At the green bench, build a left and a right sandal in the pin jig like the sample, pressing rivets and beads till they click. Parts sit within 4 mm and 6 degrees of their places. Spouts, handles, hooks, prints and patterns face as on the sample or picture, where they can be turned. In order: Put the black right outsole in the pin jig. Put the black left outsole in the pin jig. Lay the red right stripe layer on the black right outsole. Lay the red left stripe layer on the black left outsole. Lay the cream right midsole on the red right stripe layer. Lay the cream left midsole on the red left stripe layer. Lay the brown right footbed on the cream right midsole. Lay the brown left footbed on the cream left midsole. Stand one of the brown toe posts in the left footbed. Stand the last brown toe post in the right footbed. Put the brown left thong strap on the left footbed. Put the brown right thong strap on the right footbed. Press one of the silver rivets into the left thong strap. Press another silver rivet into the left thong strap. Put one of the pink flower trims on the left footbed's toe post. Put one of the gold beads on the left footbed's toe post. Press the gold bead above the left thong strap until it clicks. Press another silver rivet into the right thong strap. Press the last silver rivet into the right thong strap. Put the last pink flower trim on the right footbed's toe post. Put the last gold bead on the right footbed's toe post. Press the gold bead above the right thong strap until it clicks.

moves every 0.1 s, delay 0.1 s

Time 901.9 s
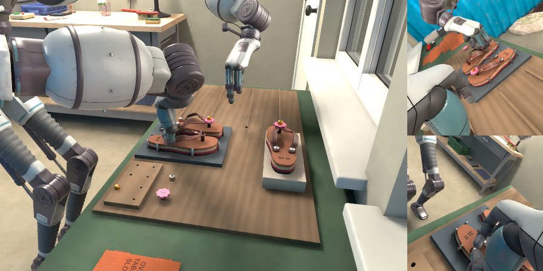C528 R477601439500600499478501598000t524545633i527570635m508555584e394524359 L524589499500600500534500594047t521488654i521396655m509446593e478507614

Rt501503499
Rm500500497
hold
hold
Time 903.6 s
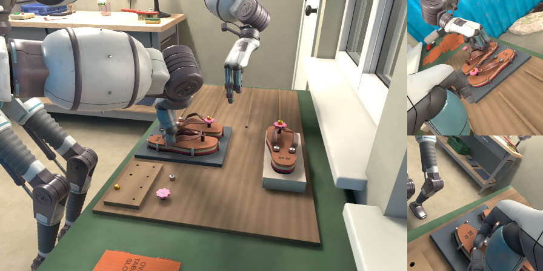C528 R477601439501600500478500598000t524544632i528569634m508556579e394525359 L524589499500600500534500594047t521488654i521396655m509446593e478507614

R500495499501500500500
R500495499t500498500i500501500
Ri500501500
Ri499504500m500499506
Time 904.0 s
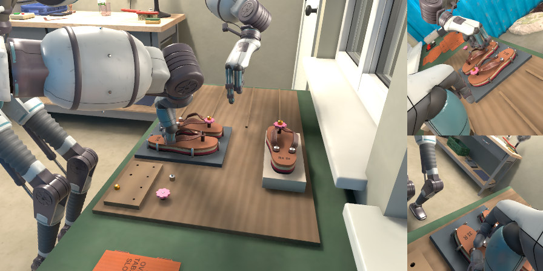C528 R477600439500600501478499598000t524543632i528570634m508556579e394525359 L524589499500600500534500594047t521488654i521396655m509446593e478507614

Ri499504501m500498509
R500499500t500499501m500498509
R500493499i500502501m500500507
R500486496500502500500i500501500m500500503
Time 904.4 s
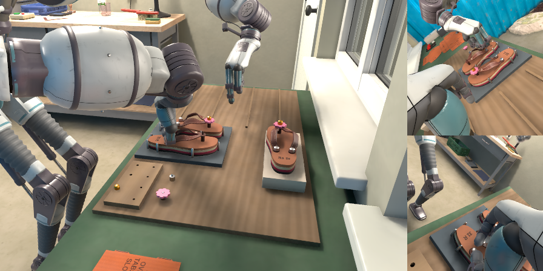C528 R477600439500600501478499598002t524542632i527574635m508554587e394525359 L524589499500600500534500594047t521488654i521396655m509446593e478507614

R501482487500506500500m500500503
R502483477500510500500t501499500i500501500m500500502
R502489468500514500500t501495500i499505500
R503495462500517500500t501492500i499508500
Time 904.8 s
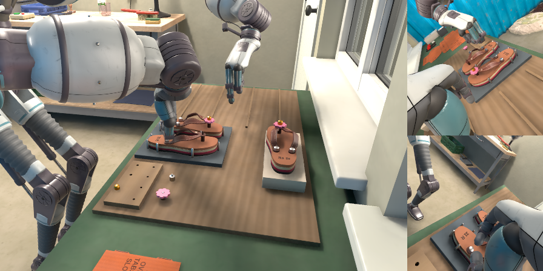C528 R478593432501600500488500599004t524541633i527576635m508554592e387521355 L524589499500600500534500594047t521488654i521396655m509446593e478507614

R503499460500518500500t500489502i498510500
R503500460500518500500t500490501i499510500e475490491
R503500461500518500500t500492501i499507500
R504500461500518500500t500496499
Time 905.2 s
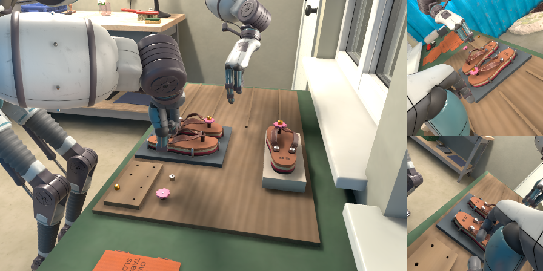C528 R479592416500600500514500599022t524529634i525588635m508554592e376517351 L524589499500600500534500594047t521488654i521396655m509446593e478507614

R504501460500517500500
R504502461500517500500
R503505462500517500500
R503509466500516500500
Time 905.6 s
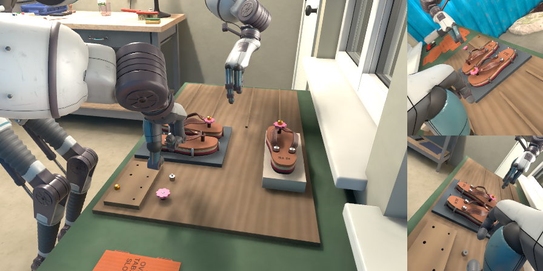C528 R481592399500600501538499592025t524526633i525590635m508554592e368516349 L524589499500600500534500594047t521488654i521396655m509446593e478507614

R502515472499512499500
R502521481499509499500
R501522490
R501516496500502500500
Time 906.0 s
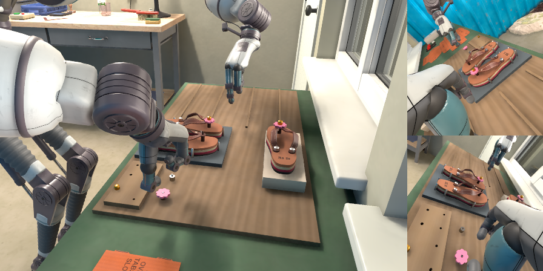C528 R482598389500600501552499585025t524526633i525590635m508554592e365517349 L524589499500600500534500594047t521488654i521396655m509446593e478507614

R500509500
hold
hold
R500499500
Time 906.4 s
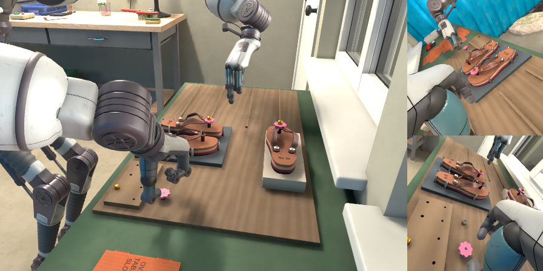C528 R482603388500600501553499585025t524526633i525590635m508554592e366518349 L524589499500600500534500594047t521488654i521396655m509446593e478507614

R500500500
R498503503500499500500
R496506506500498500500
R494508507500497500500
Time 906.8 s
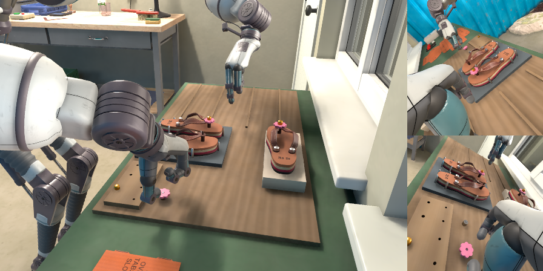C528 R481604390500600501552499585025t524526633i525590635m508554592e365519349 L524589499500600500534500594047t521488654i521396655m509446593e478507614

R495510506
R497511504500499500500
R499510502
hold
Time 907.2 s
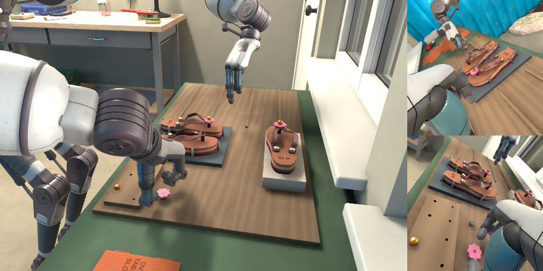C528 R480608391500600501551499586025t524526633i525590635m508554592e366520349 L524589499500600500534500594047t521488654i521396655m509446593e478507614

R500502500
hold
Rt500504500i501496500
Rt500505500i501495500
Ri501495500
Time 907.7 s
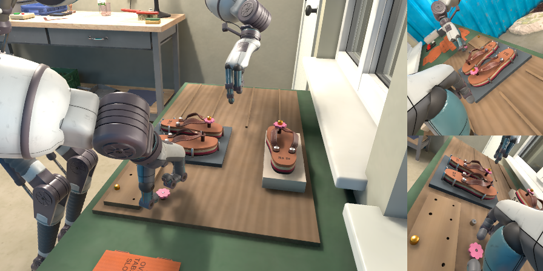C528 R480608391500600501551499586022t524528633i525588635m508554592e366520349 L524589499500600500534500594047t521488654i521396655m509446593e478507614

Rt500503500i500495500
Ri500495500
Rt500502500i501495500
Rt500502500i501495500
